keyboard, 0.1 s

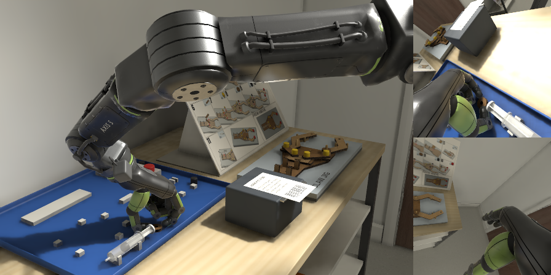R 532 88 1046, 0 100 0, -29 0 96, 96, tips 15 -12 123, 21 106 124, 4 106 125, -13 107 122, -28 104 102. L -91 448 752, 0 100 -1, -88 -1 -47, 8, tips 17 -30 107, 18 -63 108, 6 -43 74, -10 -41 66, -21 -39 60. Base. Camera 450, 0 33 94, 100 0 0

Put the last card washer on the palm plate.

L> x4 little 1 1 -1
